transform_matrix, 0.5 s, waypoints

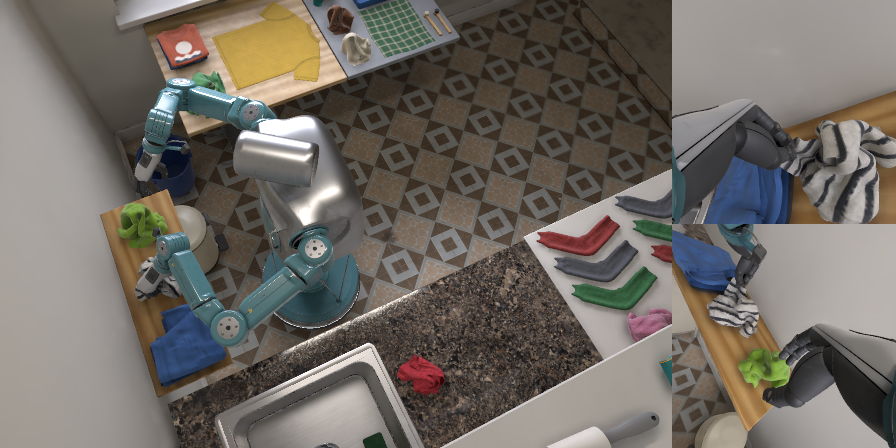R 424 -191 1132, 0 0 -100, 88 47 0, 52, tips 15 14 124, 21 80 126, 4 80 125. L 526 95 1040, 5 -6 -100, -90 -44 -2, 0, tips 14 -38 124, 21 -48 125, 4 -49 125. Base. Camera 235 693 2539, -18 -36 -92, -92 39 3
right matrix: -0.468 0.884 0.002 0.424 0.884 0.468 -0.001 -0.191 -0.002 0.001 -1.000 1.132; gripper: 0.052; thumb: 0.015 0.014 0.124; index: 0.021 0.080 0.126; middle: 0.004 0.080 0.125
left matrix: 0.440 -0.897 0.048 0.526 -0.895 -0.443 -0.061 0.095 0.076 -0.016 -0.997 1.040; gripper: 0.000; thumb: 0.014 -0.038 0.124; index: 0.021 -0.048 0.125; middle: 0.004 -0.049 0.125
base: 0.000 0.000 0.000

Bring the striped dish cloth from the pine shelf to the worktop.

right matrix: -0.459 0.889 0.003 0.424 0.889 0.459 -0.001 -0.191 -0.002 0.002 -1.000 1.132; thumb: 0.015 0.013 0.124; middle: 0.004 0.081 0.125
left matrix: 0.441 -0.896 0.043 0.526 -0.894 -0.443 -0.061 0.095 0.074 -0.011 -0.997 1.041; thumb: 0.023 -0.083 0.095; index: 0.017 -0.017 0.105; middle: 0.006 -0.031 0.114
